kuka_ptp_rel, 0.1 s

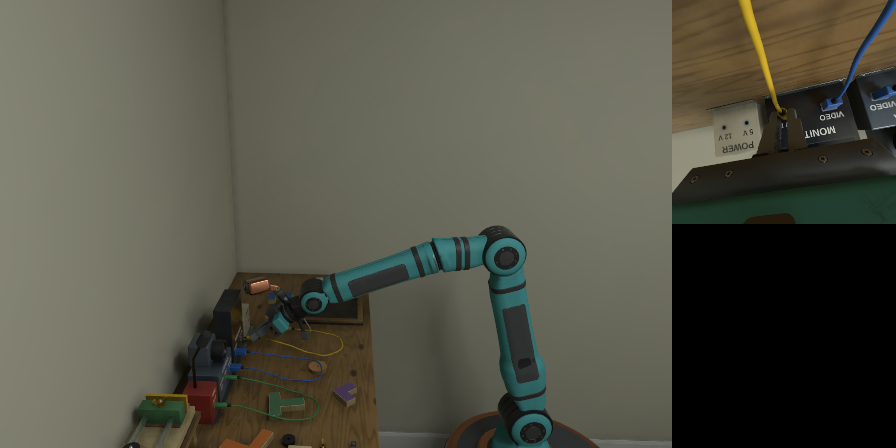R joints 0 10 101 -6 16 7, 919 -3 930, 80 -3 -60, 3 100 0, 10. Camera 694 1312 1731, -1 -95 -32, -100 1 2

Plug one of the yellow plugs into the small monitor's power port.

PTP_REL {A1 0.09, A2 0.33, A3 -0.38, A4 0.24, A5 0.03, A6 -0.28}
GRIP(0.0)
